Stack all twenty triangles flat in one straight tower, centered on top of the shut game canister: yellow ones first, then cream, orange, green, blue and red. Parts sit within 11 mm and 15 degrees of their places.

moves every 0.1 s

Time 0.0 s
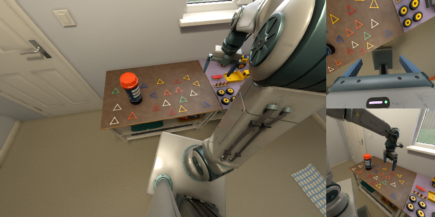C561 R570604360500600500597500476110e543519280

hold
B500500504
B500500514
B500500528
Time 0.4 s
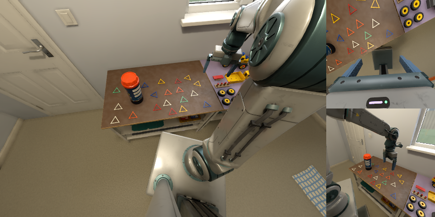C561 R570604360500600500597500476110e543519280

R499500500 B500500543
B500500555
R499500500 B500500564
B500500571
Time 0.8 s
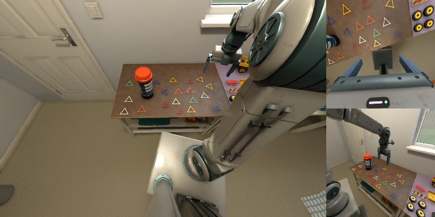C561 R569604360500600500597500476110e544519280

R499500500 B500500576
B500500578
B500500577
B500500573
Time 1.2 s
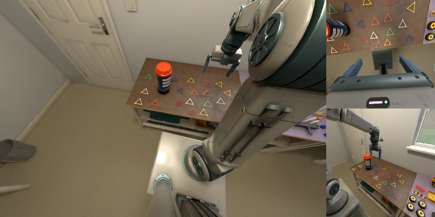C561 R569604360500600500597500476110e544519280

B500500567
B500500558
B500500547
R501500500 B500500534
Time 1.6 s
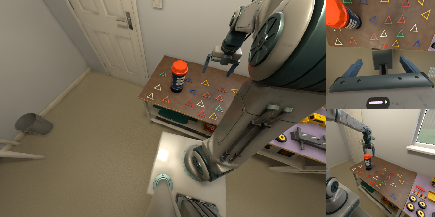C561 R569604360500600500597500476110e543519280

B500500520
R502500500 B502500505
B512500490
R501500500 B527499475
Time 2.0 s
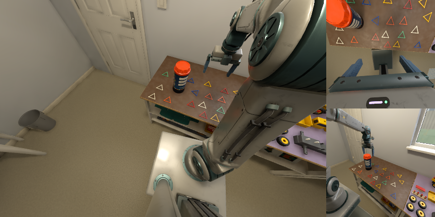C561 R570604360500600501597500476110e542519280

R502501502 B542499463
B550498457
B551498457
B545498462
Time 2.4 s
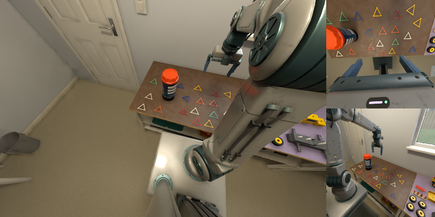C561 R570604359500600500597500476110e541519277

B532499475
B514500489
hold
R498498497
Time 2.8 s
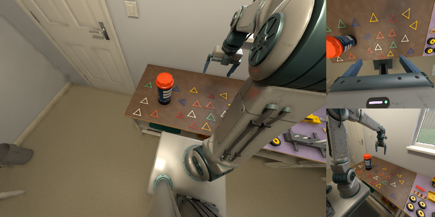C561 R570604360500600500597500476110e543519281

hold
hold
hold
hold
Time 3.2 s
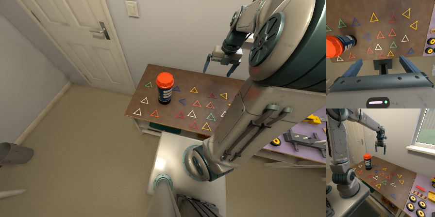C561 R570604360500600500597500476110e543519280

hold
R500507506500498500463
R500516513500496500500
R500527522500494500500
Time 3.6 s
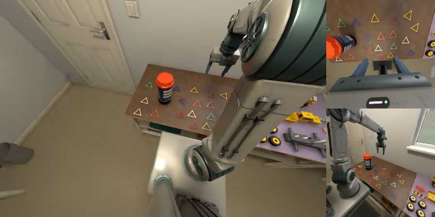C561 R570608363500600500598500480073e542520284

R500534529500492500500
R500540532500492500500
R500545534500492500500
R500547533501491500500
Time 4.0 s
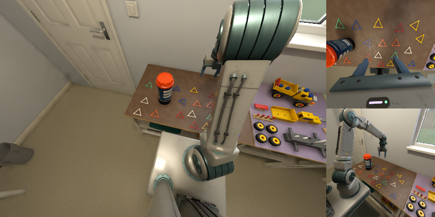C561 R570626377500600499600500492073e539528302

R500547532501491500500
R500548530501491500500
R500549529500491500500
R500550528500492500500
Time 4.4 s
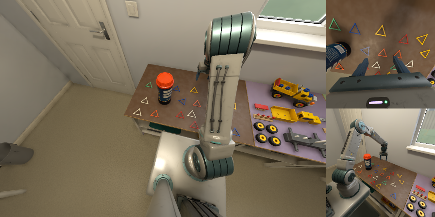C561 R569647389500600499600500505073e540540319

R500551526501492500500e502534535
R500552524501491500500
R499552523501491500500
R500553521501491500500
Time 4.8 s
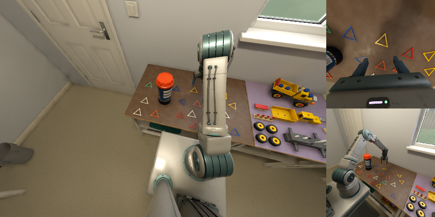C561 R569669400500600499598500518073e542555334

R500552519501492500500
R500544516501493500500
R500533512500494500500
R500520506
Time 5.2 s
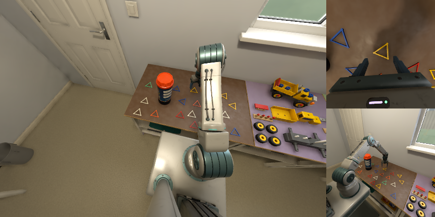C561 R569685405500600499596500527073e545570343

R500511503
R500504502501499500500
hold
hold
R500500500
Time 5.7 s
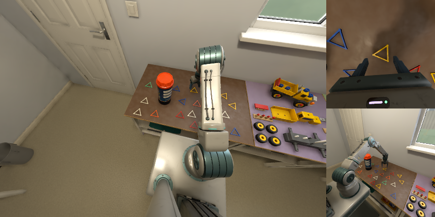C561 R569689406500600500596500528073e546572344

hold
hold
R500509500
R500519500500501500500
R500524500
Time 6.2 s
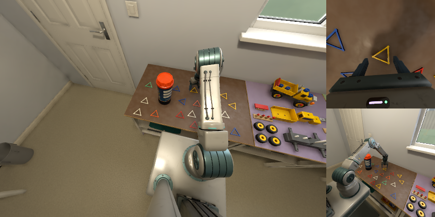C561 R569694406500600500596500527073e546575345

R500522500
R500516500
R500511500
hold
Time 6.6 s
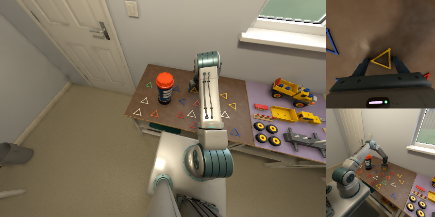C561 R569700406500600500596500527073e547580347

R500501500
R500500500500500500477
hold
hold
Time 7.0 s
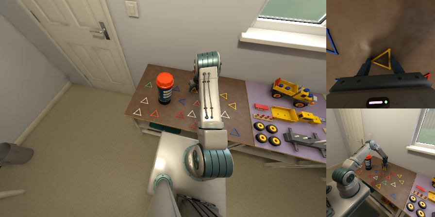C561 R569700406500600500596500527057e547580347

hold
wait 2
R500490500500500500490e495494498
R499479500
R495468498500498500500
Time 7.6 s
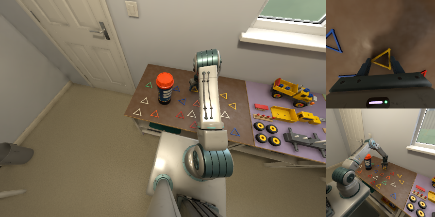C561 R569695406500600500596500527057e546578346

R492462496500495500500
R489454496500493500500
R487448495500493500500
R486446495500493500500
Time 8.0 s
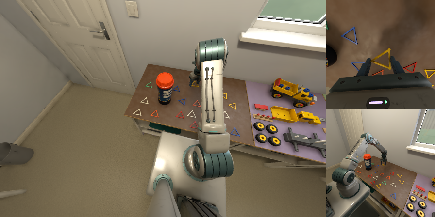C561 R564675404500600501593500537057e543564339

R485446494499493500500
R484447493499492500500
R481448492499492500500e487471476
R476450491500493500500
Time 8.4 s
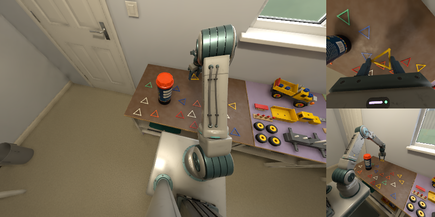C561 R556652402500600500588500547057e539550329

R471453490500493500500
R467458487499492500500
R462463485499492500500
R457470484500493500500
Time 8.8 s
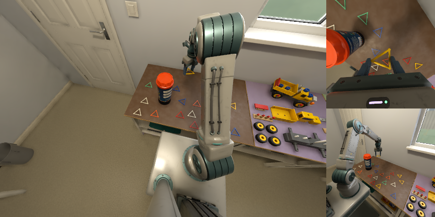C561 R541635396500600500583500556057e533539318

R453476483500493500500
R451482482500493500500
R449488481500492500500
R448493480500492500500
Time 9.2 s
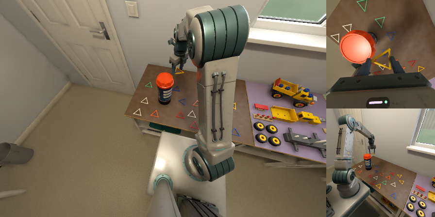C561 R523628389500600501577500564057e527533308

R450496480499493500500
R457499484499494500500
R467501488500495500500
R479501493500497501500
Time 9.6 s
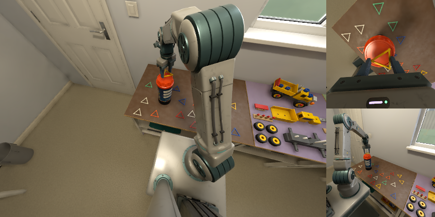C561 R504628382501600500570499571057e522532304

R489500496
R496500498
hold
hold
hold
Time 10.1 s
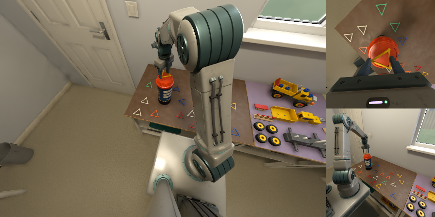C561 R502628381500600500570500571057e521532303

hold
R501510500e495503502
R501518500
R500518500
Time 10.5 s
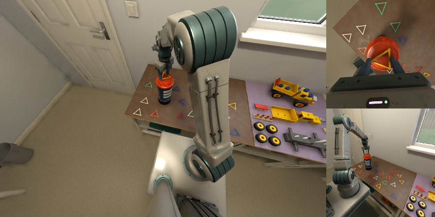C561 R502632381500600500570500571057e520533304

R500510500500499500517
R500504500
hold
hold
R500500499
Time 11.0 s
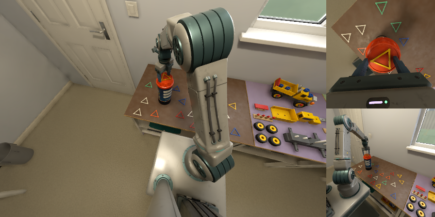C561 R502634381500600500569500572074e519534305

hold
hold
hold
R500492500
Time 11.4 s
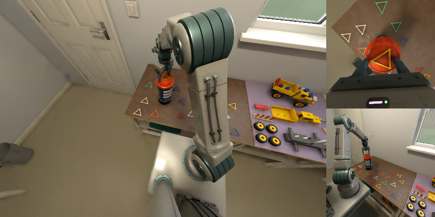C561 R502634381500600500569500572074e519534305

R502485499500501500500
R513484490500506499500
R526488480498511498500
R537492472497515497500
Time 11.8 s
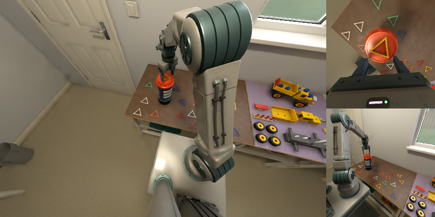C561 R509628375502600498577500564074e522530301

R542496469496517497500
R543501467496518497500
R542506467495519498500
R542512468495519498500
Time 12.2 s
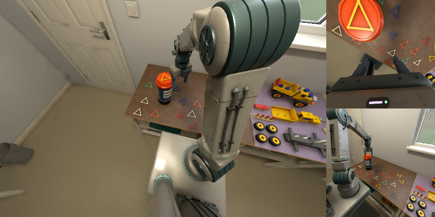C561 R527629362503600491591500541074e529525293

R541516469495519498500
R539520469495518498500
R538523470495518498500e505500502
R536526471495518499500e503503507
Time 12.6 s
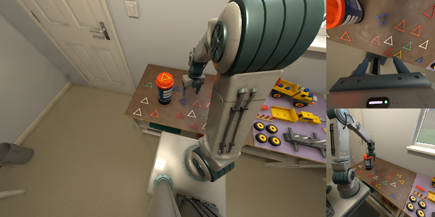C561 R542637350503599485598500518074e533523291

R534529472495518499500
R534531473495519500500
R533532474495519500500
R531534475495518500500
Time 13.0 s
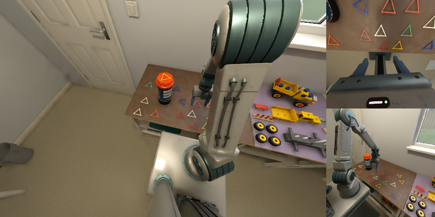C561 R558652337497597476599500487074e535526298

R529536476496518500500
R528537477496518501500
R528538478495518502500
R527539479495519502500
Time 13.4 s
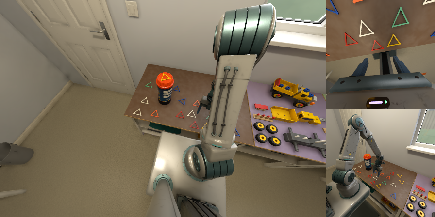C561 R570668327488595472592500461074e542534313

R525540480496519501500
R524541480496518502500
R523540481497518502500e538535530
R519535485497516502500e535531522
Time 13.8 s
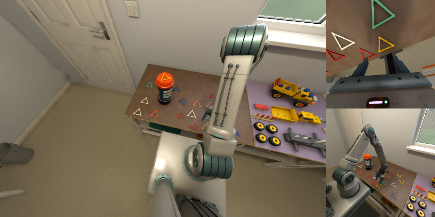C561 R580685319477593471578500438074e557548327

R514526489498512502500e529525514
R508516493499507501500e519516507
R505509497500503500500
R502504499500501500500
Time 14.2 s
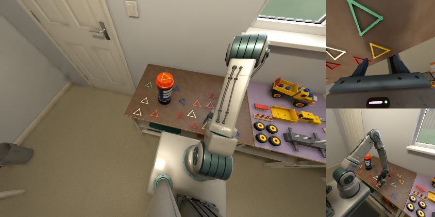C561 R583692317473592472572500431074e566555331

hold
R500500500
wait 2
R500511499
R500521499
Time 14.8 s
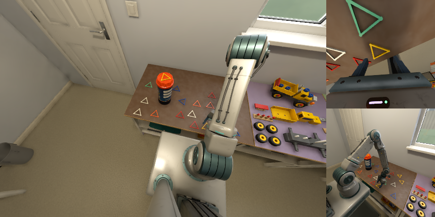C561 R583693317473592472572500431074e568557332

R501520499
R501512500
hold
hold
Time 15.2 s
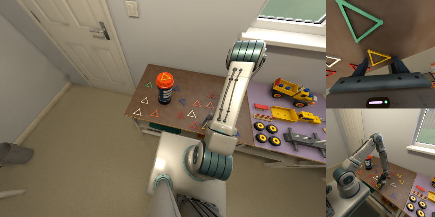C561 R583699316473592472572500431074e571562334

R500500500
R500500500500500500477
hold
hold
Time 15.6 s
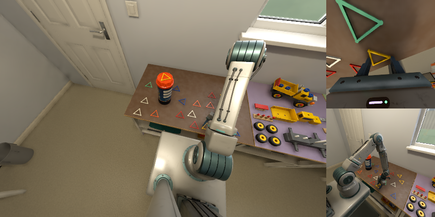C561 R583699316473592472572500431057e571562334

hold
hold
R500500500500500500490
hold
hold
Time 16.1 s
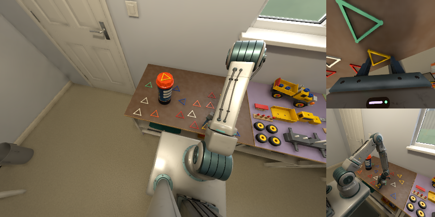C561 R583699316473592472572500431056e571562334

R500490500
R499480500
R493472505500497500500
R486468511500492500500
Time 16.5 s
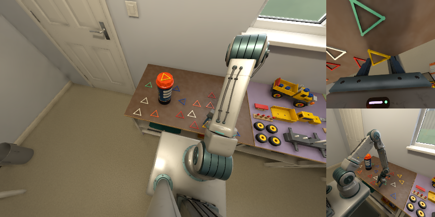C561 R581690318474592471574500433056e566556331

R480463516500488500500
R477459518500487500500
R475458520499487500500e458473479
R474460522499486500500e461476478
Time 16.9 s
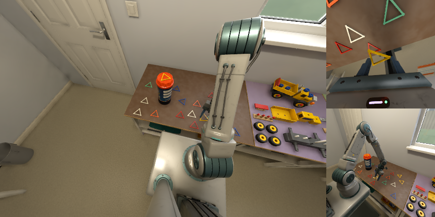C561 R572673326480592467586500448056e550543323

R473461523500486500500e468478476
R473462523500486500500
R472463523500486501500
R470464525499486501500
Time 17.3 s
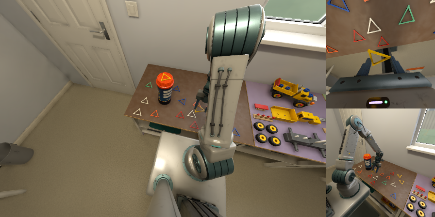C561 R560657336487592463595500467056e538535313

R470465526500486500500
R470466526500486500500
R469467526500486500500
R468469527500487500500
